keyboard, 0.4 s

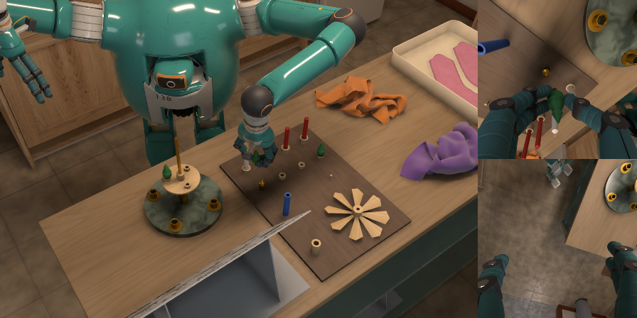R -492 745 901, 0 100 0, 84 0 -55, 126, tips 0 -75 146, 12 74 147, -12 74 147. L 43 978 884, 1 98 18, -93 -5 36, 14, tips 0 16 145, 12 -15 146, -12 -16 146. Base. Camera 1115, 0 74 67, 100 0 0

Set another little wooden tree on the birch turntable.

L> a83 r18 s45 k1 q12 x14
